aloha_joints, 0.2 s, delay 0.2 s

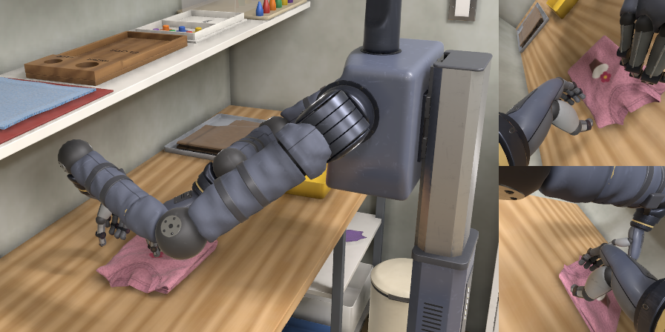R joints 57 -14 -87 89 16 -81 68, 399 269 95, 10 10 -99, 85 52 14, 46, tips 15 16 124, 21 77 125, 4 77 125, -13 78 122, -28 80 109. L joints 47 32 -31 75 70 -99 -71, 566 253 83, 1 20 -98, 6 98 20, 46, tips 15 -16 124, 21 -77 125, 4 -77 126, -13 -78 122, -28 -80 109. Torso joints 723. Base. Camera -294 1288 798, 41 -83 -39, -90 -44 -2
[0.823, 0.555, -0.538, 1.308, 1.228, -1.723, -1.234, 0.48, 0.015, -0.016, 0.124, 0.021, -0.077, 0.125, 0.004, -0.077, 0.126, -0.013, -0.078, 0.122, -0.028, -0.080, 0.109, 0.987, -0.253, -1.519, 1.552, 0.278, -1.411, 1.195, 0.48, 0.015, 0.016, 0.124, 0.021, 0.077, 0.125, 0.004, 0.077, 0.125, -0.013, 0.078, 0.122, -0.028, 0.080, 0.109, 0.723, 0.000, 0.000, 0.000]

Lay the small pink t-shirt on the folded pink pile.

[0.821, 0.510, -0.555, 1.337, 1.221, -1.717, -1.189, 0.48, 0.015, -0.017, 0.124, 0.021, -0.077, 0.125, 0.004, -0.077, 0.126, -0.013, -0.078, 0.122, -0.028, -0.079, 0.109, 0.994, -0.267, -1.526, 1.588, 0.280, -1.672, 1.439, 0.48, 0.015, 0.016, 0.124, 0.021, 0.077, 0.125, 0.004, 0.077, 0.125, -0.013, 0.078, 0.122, -0.028, 0.080, 0.110, 0.723, 0.000, 0.000, 0.000]
